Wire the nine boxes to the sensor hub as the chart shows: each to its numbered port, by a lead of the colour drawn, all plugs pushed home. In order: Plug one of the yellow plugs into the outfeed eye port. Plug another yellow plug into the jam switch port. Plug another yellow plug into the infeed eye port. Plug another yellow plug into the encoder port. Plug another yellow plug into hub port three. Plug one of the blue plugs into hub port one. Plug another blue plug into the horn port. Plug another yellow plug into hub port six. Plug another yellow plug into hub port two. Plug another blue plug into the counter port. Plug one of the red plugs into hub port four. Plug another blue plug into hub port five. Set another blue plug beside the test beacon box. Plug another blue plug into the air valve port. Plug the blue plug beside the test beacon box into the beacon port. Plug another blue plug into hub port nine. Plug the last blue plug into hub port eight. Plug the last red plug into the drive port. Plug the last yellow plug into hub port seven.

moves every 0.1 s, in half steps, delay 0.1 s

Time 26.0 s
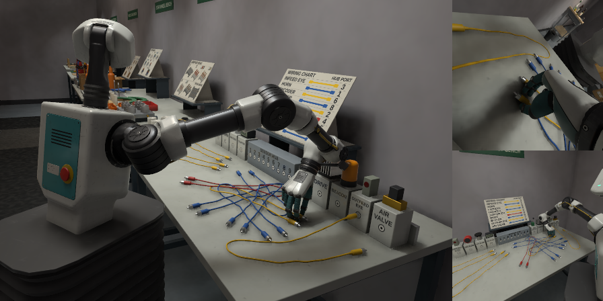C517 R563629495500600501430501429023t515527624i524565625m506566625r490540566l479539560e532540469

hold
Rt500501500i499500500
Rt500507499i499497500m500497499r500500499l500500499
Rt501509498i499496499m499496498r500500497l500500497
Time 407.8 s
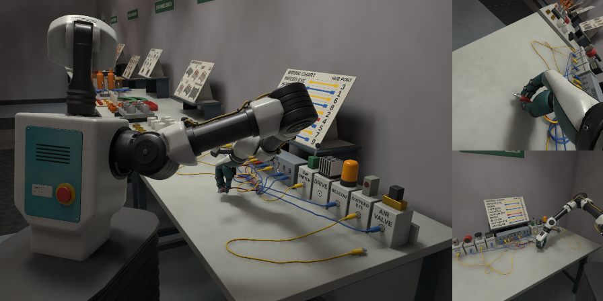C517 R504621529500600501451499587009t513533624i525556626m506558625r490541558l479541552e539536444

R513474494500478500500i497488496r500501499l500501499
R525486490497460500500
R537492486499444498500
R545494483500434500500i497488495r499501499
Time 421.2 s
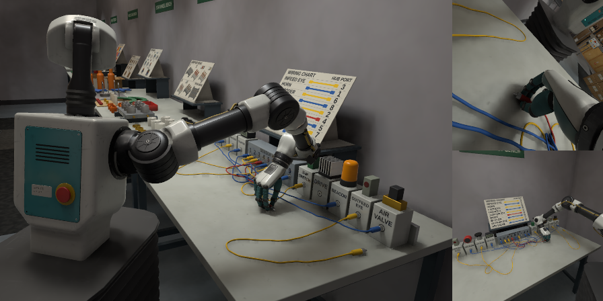C517 R541629511500600500420500439010t515532624i524558626m506557625r490540565l478539559e534539470

R497490500r500500497l501500498
R497468500i498489496r500500497l501500498
R497448500r500500497l500500498
R496438498
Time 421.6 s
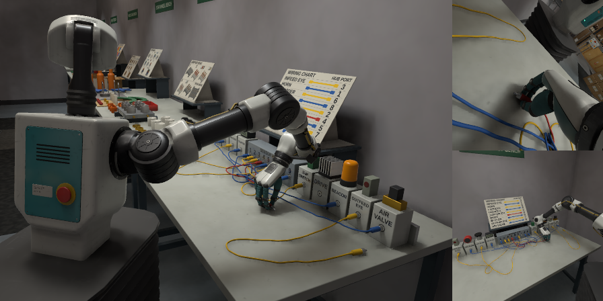C517 R541628511500600500420500439009t515534624i524558626m506557625r490540561l479540555e534538469

R496452498r500501497l500500498
R496474498
Rr500501498l500501498
R499496498
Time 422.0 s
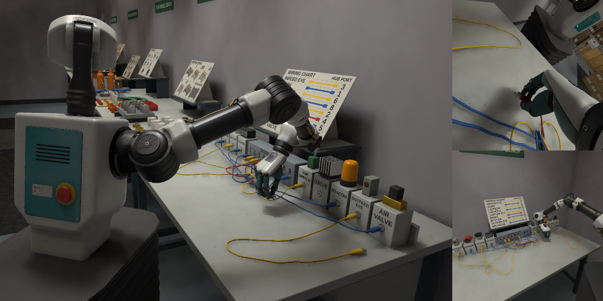C517 R541619511500600501420500440009t515533624i524558626m506557625r490541558l479540553e533534466

hold
Rr499501499l500501499
hold
hold
R503496493
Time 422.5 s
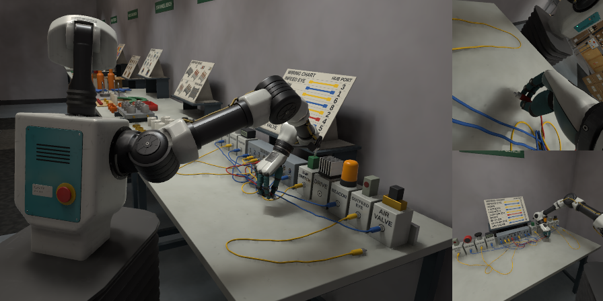C517 R541619511500600500420500440009t515533624i524558626m506557625r490542556l478541551e533534466

R509496489
R521494478500498500500
R530494469
R536492465
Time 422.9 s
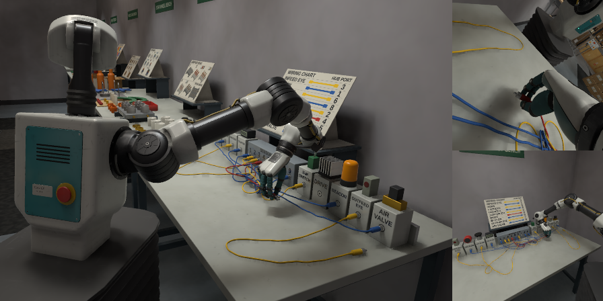C517 R544619509500600500421500439009t515533624i524558626m506557625r490542556l478542551e534535464

R538494464
R538494464
R537494462499498498500
R537492462
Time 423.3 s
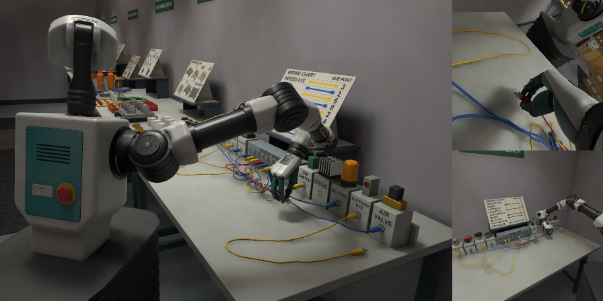C517 R552618502499600500421500439009t515533624i524558626m506557625r490542556l478542551e537538459

R535492466500496500500
R527494476500490500500
R519494489499480498500
R511494505499460498500
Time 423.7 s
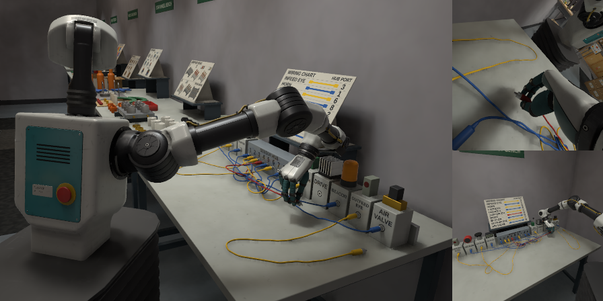C517 R559618497499600501424500435009t515533624i524558626m506557625r490542556l478542551e539540455

R508492514502442499500
R507492520502432499500
R506494523500432500500
R506494523499432498500
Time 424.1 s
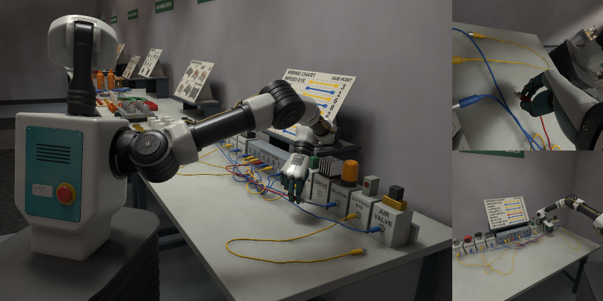C517 R561617500500600501455500411009t515533624i524558626m506557625r490542556l478542551e536537462

R506494523499432498500
R506492523500432500500
R506492523500432500500
R506492523502432499500
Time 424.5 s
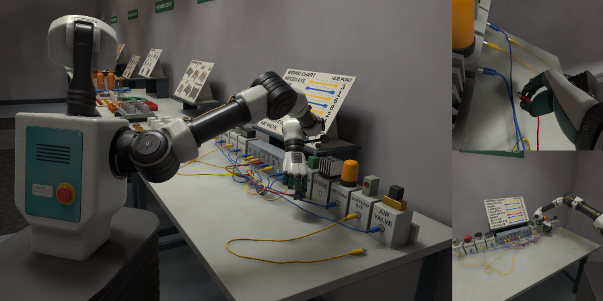C517 R563617505499600500502500400009t516533624i524558626m506557625r490542556l478542551e531532469

R505492521502436499500
R504494517500450500500
R502494510500466500500
hold
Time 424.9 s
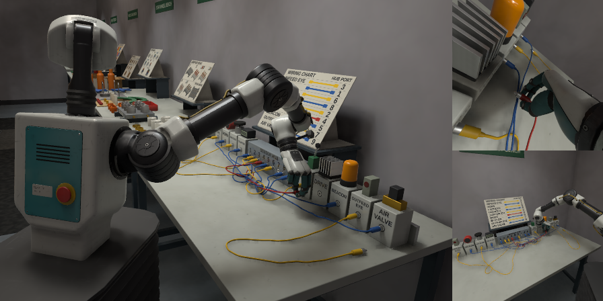C517 R565616510499600500541500409009t516533624i524558626m506557625r490542556l478542551e528527470

hold
Rm500492497r500501499
hold
Ri497488495
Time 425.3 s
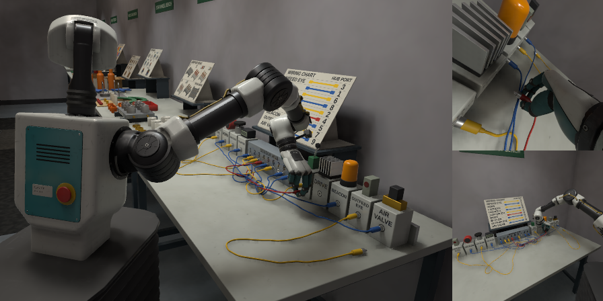C517 R565616510499600500544500410009t516533624i524558626m506557625r490543556l478542551e528527470

hold
hold
hold
R499496498500498500500
hold
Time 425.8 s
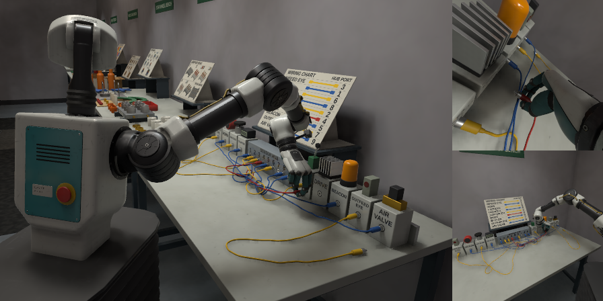C517 R565616510499600500544500410009t516533624i524558625m507557625r490543556l478542551e528527470

hold
R496496498
hold
R499496498
R520506508502496496500
R547522521503492490500
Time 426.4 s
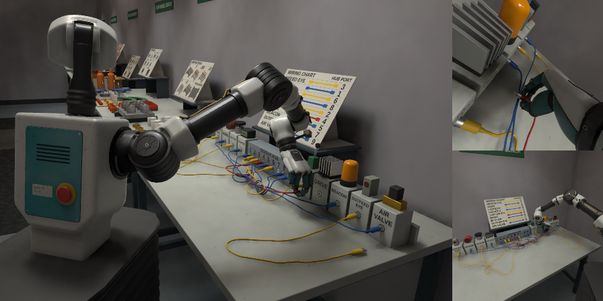C517 R565616510499600500545500411009t516533624i524558625m507557625r490543556l478542551e528527470

R547524521503492490500
hold
R503498500t501522492i498489496
hold
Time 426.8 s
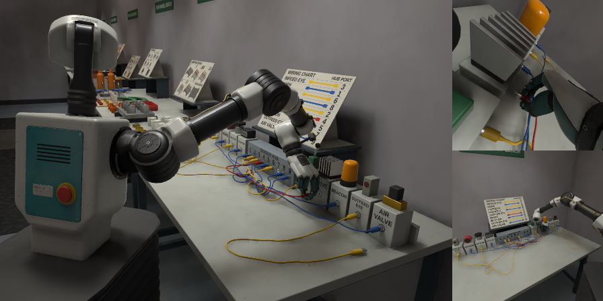C517 R573620514504600501548499412009t516533624i524558625m507556625r490543556l478542551e528531474

hold
hold
hold
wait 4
R510494503502498499500
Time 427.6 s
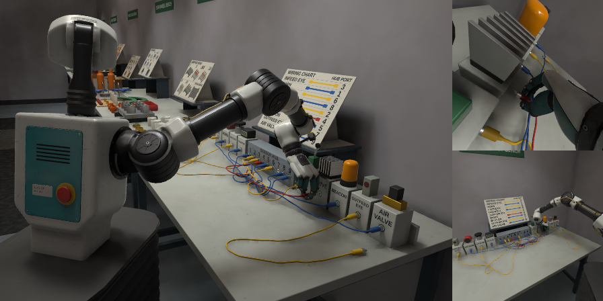C517 R573620514504600502548500412009t516533624i524558625m507556625r490543556l478542551e528531474

R517494507
R524496510502498499500
R521496510
R516496506
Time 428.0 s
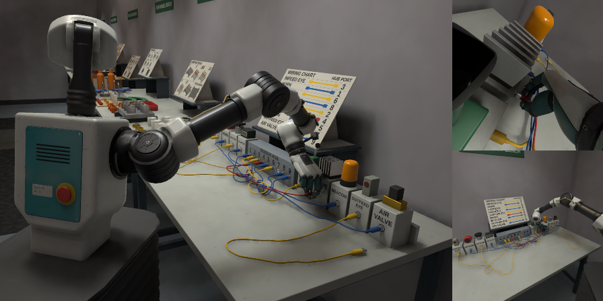C517 R577620516504600503549500413009t516533624i524558625m507556625r490543556l478542551e528532475

R511496505
R508496501t500522492
R508494501
hold
